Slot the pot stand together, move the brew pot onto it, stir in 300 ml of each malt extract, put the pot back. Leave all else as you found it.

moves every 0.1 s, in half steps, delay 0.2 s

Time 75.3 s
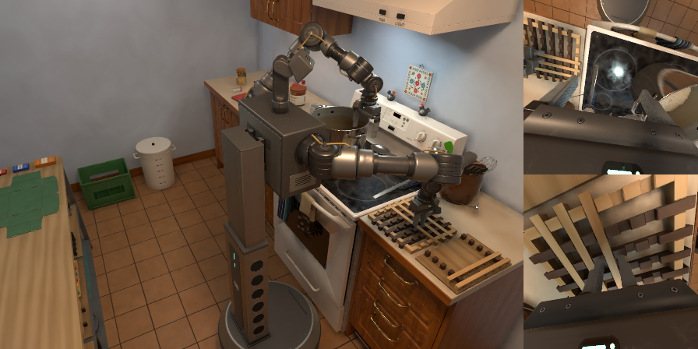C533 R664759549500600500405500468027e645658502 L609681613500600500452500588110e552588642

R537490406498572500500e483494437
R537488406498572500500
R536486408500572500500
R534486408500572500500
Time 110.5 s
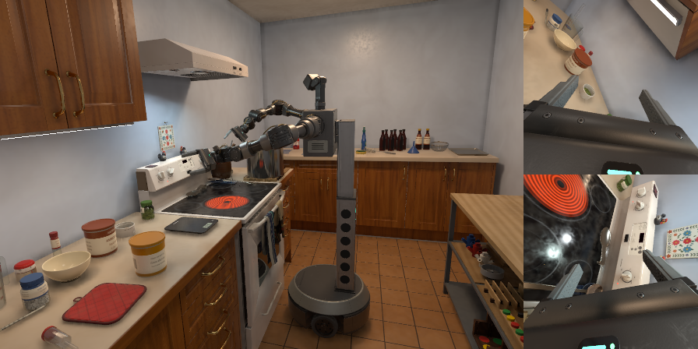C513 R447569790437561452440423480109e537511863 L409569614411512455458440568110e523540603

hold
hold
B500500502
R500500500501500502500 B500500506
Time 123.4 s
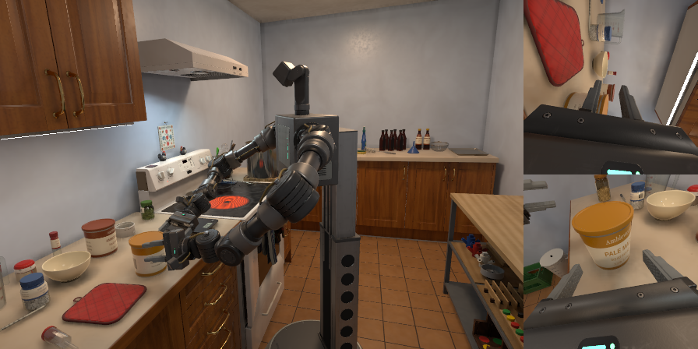C513 R405627528451538421414497551109e447582644 L409609471405514527491402518033e517559431

R481510474 L518516574516524505500
R485508474 L513510548511516504500
R491504484 L508504524505510504500
R498502494
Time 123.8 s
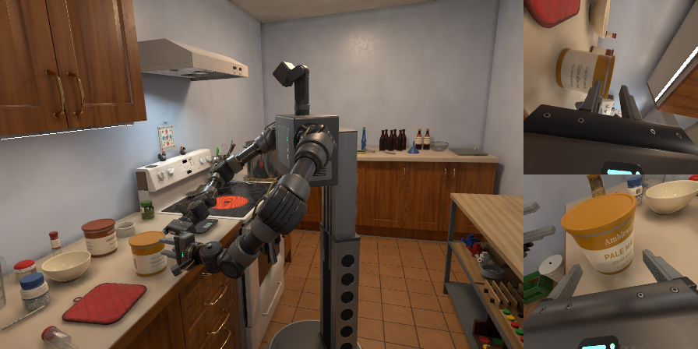C513 R402632522449537422417500555109e449585636 L413615493414502552499400502033e511569436

hold
hold
hold
R496504491
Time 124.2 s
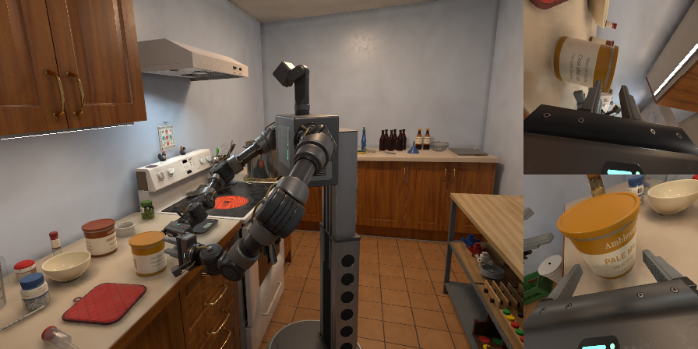C513 R401633520449537422417500555109e450586633 L415616496417500555500400500033e510571437

R489508478
R483512468502500499500
R480516467
R483518470
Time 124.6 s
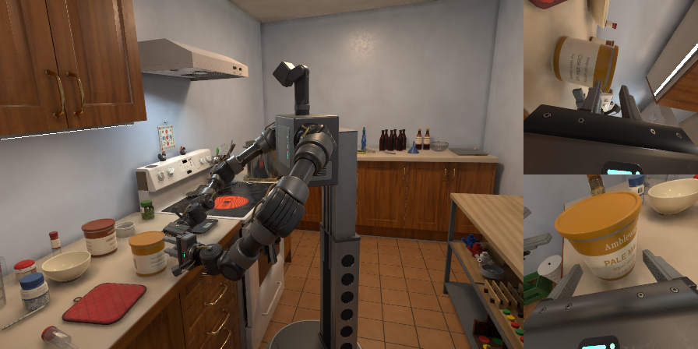C513 R400633518449537422417500555109e451586630 L414616496417500555500400500033e510570437

R488518477
R487518482
R486522481
R484524479
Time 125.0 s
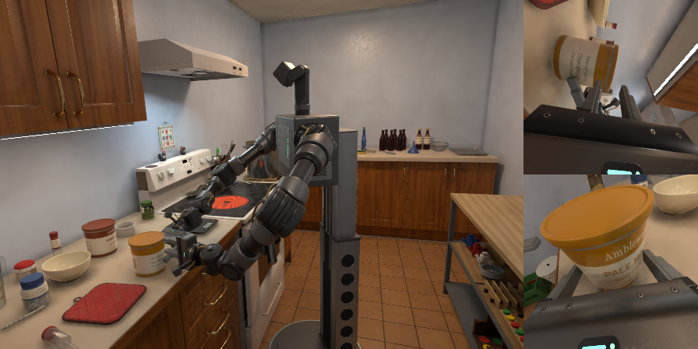C513 R396636512449537423417500555110e453586621 L415615496417500555500400500033e510570437

R486526478
R490520483
R494514489502500499460
R498508497502500499460
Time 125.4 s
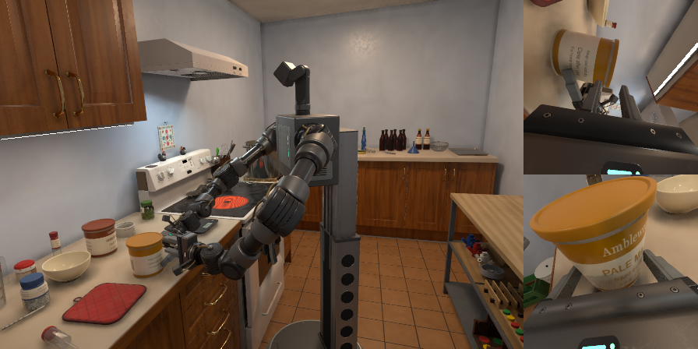C513 R394639509449537422417500555110e456587614 L415615497417500555500400500033e510570437

R499506498503500498490
R500506497503500498490
R500506497502500499490
R500506497502500499490
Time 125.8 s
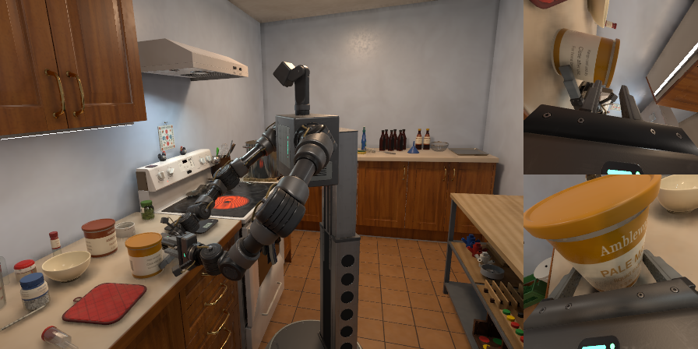C513 R394640508449537422417500555107e457587612 L415615496417500555500400500033e510570437

hold
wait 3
L484502495
L470502493
L458502501
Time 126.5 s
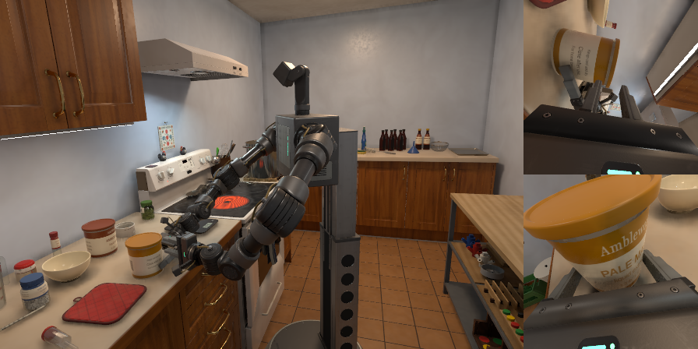C513 R394640508449537423417500555107e457587612 L415615496417500555500400500033e510570437

L458502511
L462500516
L470500517
L481500512
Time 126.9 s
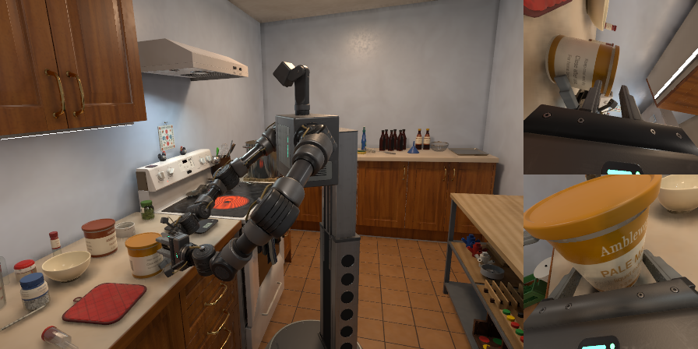C513 R394640508449537423417500555107e457587612 L408616497417500555500400500033e506572440

hold
hold
hold
L497500500500498500467
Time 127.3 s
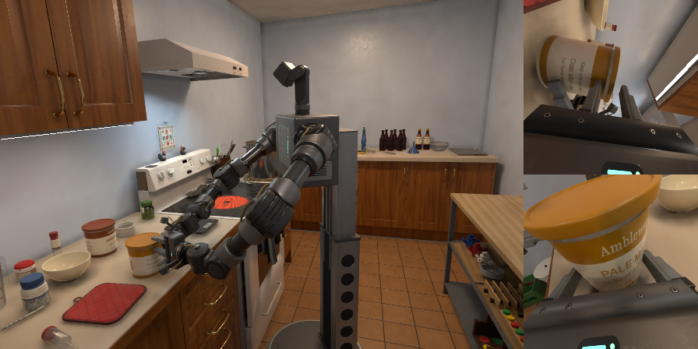C513 R394640508448537423417500556107e457587612 L404616499417500555500400500033e503573442

hold
hold
hold
hold
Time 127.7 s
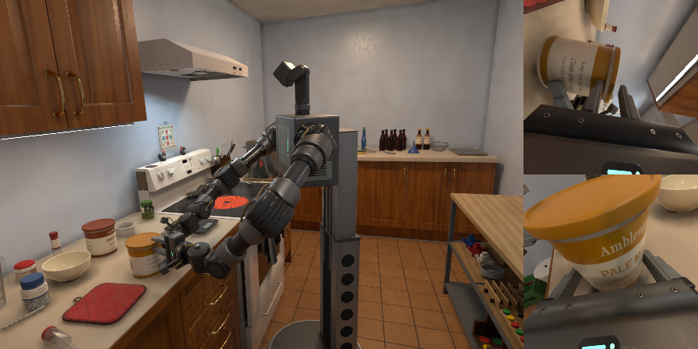C513 R394640508448537423417500556106e457587612 L404616499416500555500400500022e503573442

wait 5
R502508499 L497498500
R502510499 L497490500
R502512499 L497482500
L497472500
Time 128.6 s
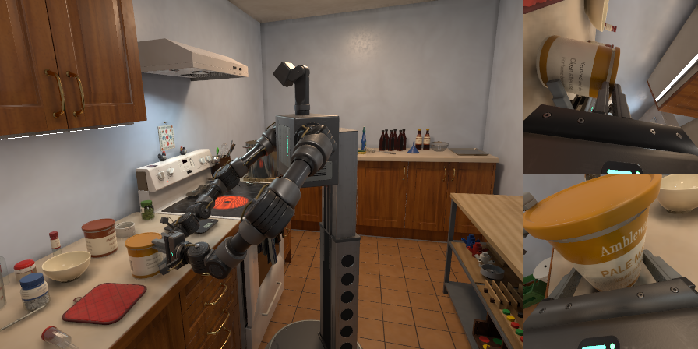C513 R393640508448537423417500556106e457587612 L404616499416500555500400500008e504573442

L498476501
R502512499 L497482500
L496482498e498480494
L498480497
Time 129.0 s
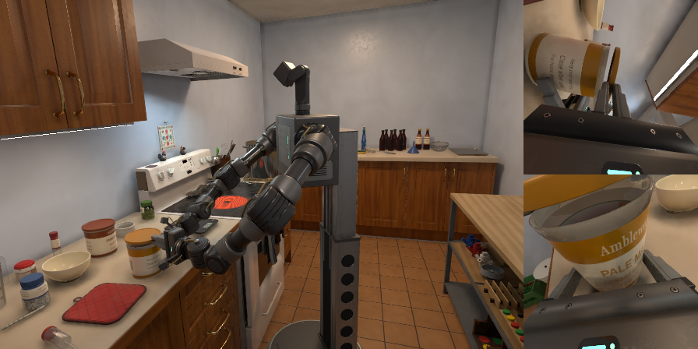C513 R393640508448537423417500556107e458587611 L404611499416500555500400500008e504570441

L499486498
hold
hold
hold
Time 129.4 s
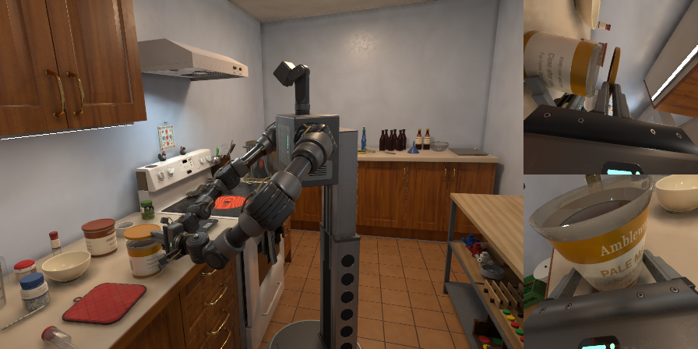C513 R393640508448536423417500556107e458587611 L404607499416500555500400500008e504567440

hold
hold
hold
L495504496
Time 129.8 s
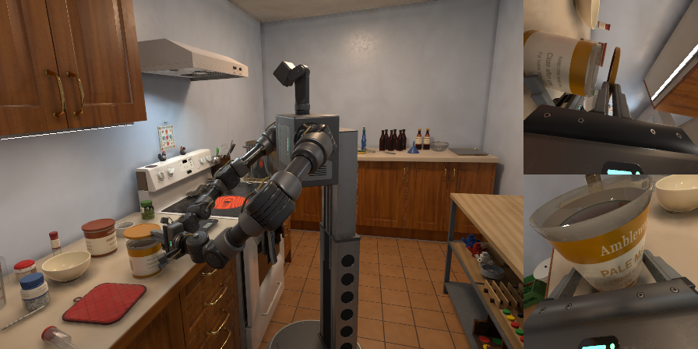C513 R393640508448536423417500556107e458587611 L404607499416500555500400500008e504567439

hold
hold
hold
L511500492
L526500481
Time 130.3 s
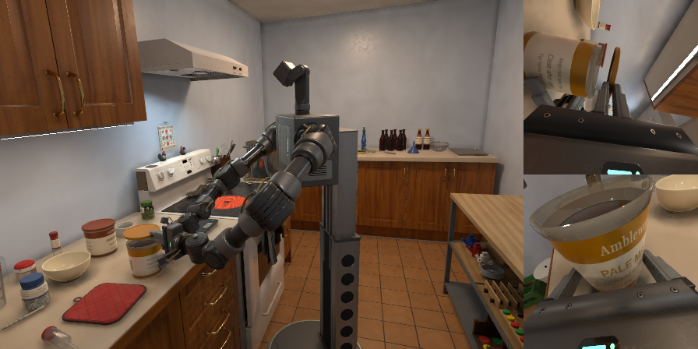C513 R393640508448536423417500556107e458587611 L403607499416500555500400500008e504567440

L548500467
R502510499 L564500455
R502500499 L581498444
R502484499 L589498438
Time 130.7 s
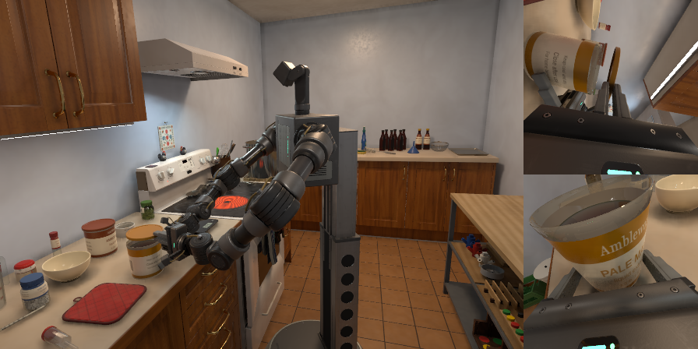C513 R393640508448536423417500556107e458587611 L409607496416500555500400500008e509566437

R501458504 L587498442
R496432515500500500500 L577494452500502500500
R489414546495506504500 L560494467
R487412582494510505500 L542494483e526486491
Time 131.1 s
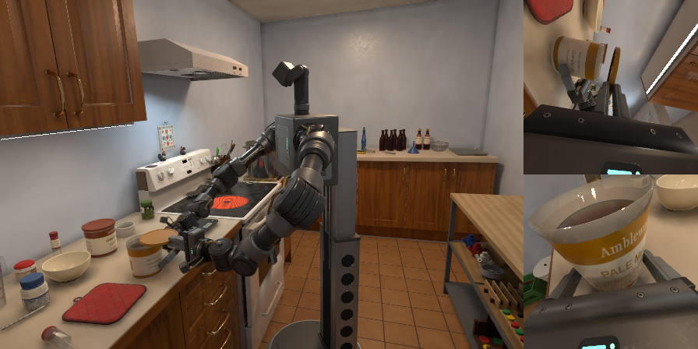C513 R394639508449540424417500555107e455585614 L425607483416500554500400500008e524561429

R485418609494514505500 L521496494
R480422623494518502500
R482430629496522501500 L501500502
R484428632495526504500
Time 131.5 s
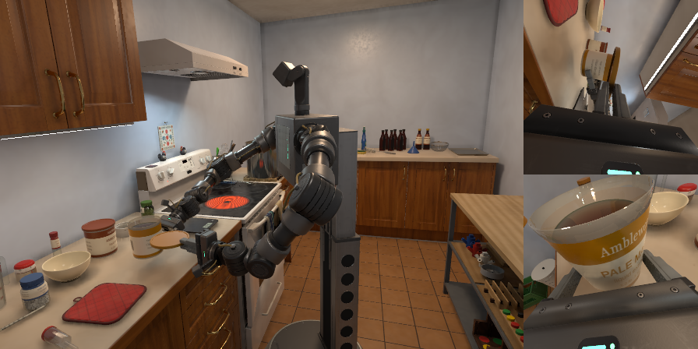C513 R392626520445540426420499560107e446579633 L434606478416500555500400500008e531558426

R491430637495528504500
R491434642495532504500e506476611
R492438646495536504500e513478603
R493440648497538502500e519480598
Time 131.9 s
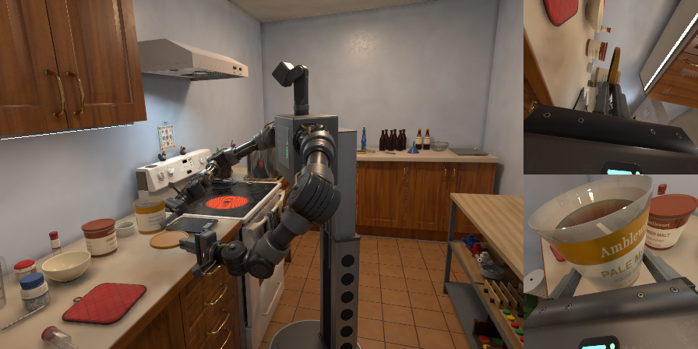C513 R389614546434539436431500572107e445575658 L434607478417500555499400500008e531558426

R495444646497540502500e523480593
R496446648498542504500e525480586
R500448650498542504500
R501450652498542504500
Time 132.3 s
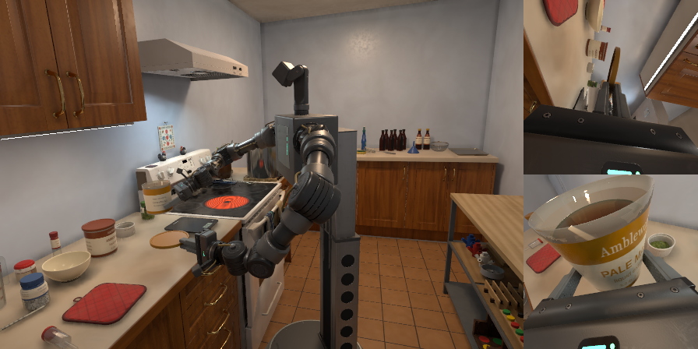C513 R388604580418540458454500589107e448571678 L434606478417501555499400500008e531558427

R503452653498542504500
R505456654498540504500
R507458652498536504500
R508462647499532506500
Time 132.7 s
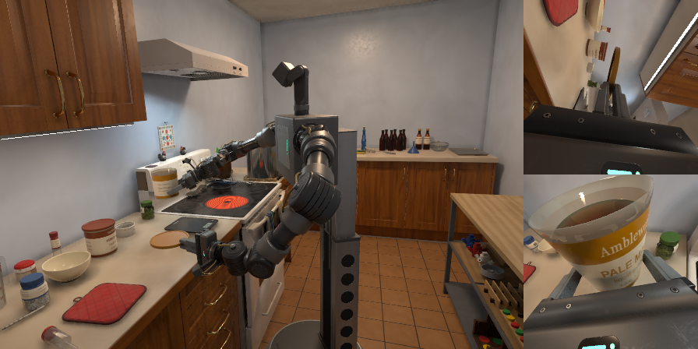C513 R388597610410539484482500598107e456570695 L434606478417501555499400500008e531558426

R509464638501528504500e566510568 L504498499
R509462631501526504500e570522557
R509466616500524503500e567536539
R509466606501522504500e560534530
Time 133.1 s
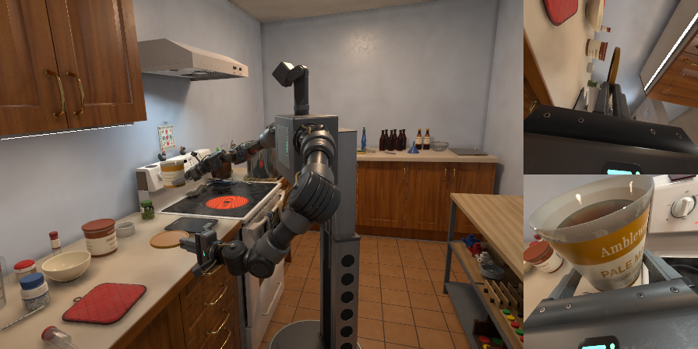C513 R390593640408539505505500600107e471576708 L434606478417501555499400500008e531558426

R512466599501522504500e554532522
R513466598501520504500e552532519
R515464599499520506500e551530514
R517464605501522504500e548526511
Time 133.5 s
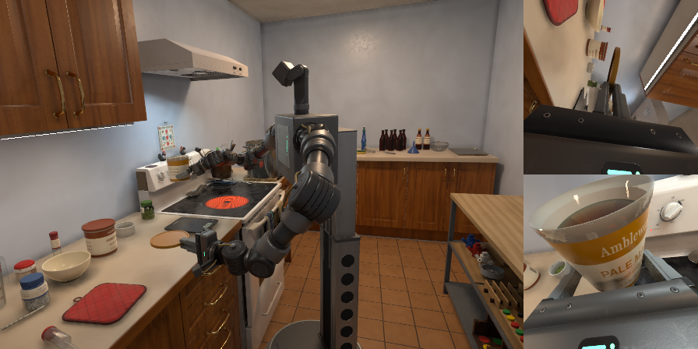C513 R391591662410539519521499598107e485586713 L434606478417501555499400500008e531558427

R523464610501524504500e546524508
R528466617501524504500e547518510
R533468630502526506500e552506516
R539472641502528506500e555500524
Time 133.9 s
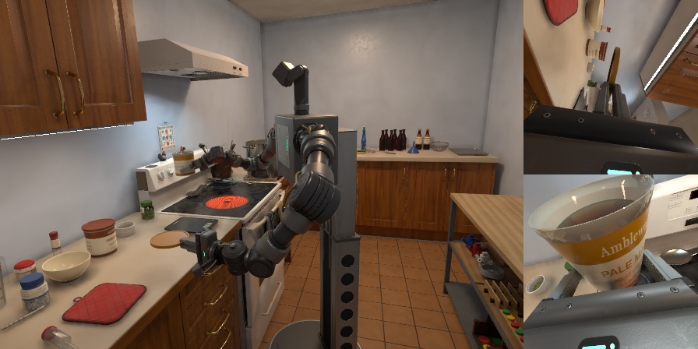C513 R395588683414540533535500594107e496597711 L434606478417501555499400500008e531558426

R546474648502530506500e557488532
R553478648502532503500e557480542
R558480647502532503500e560466553
R562482646504532505500e562460553
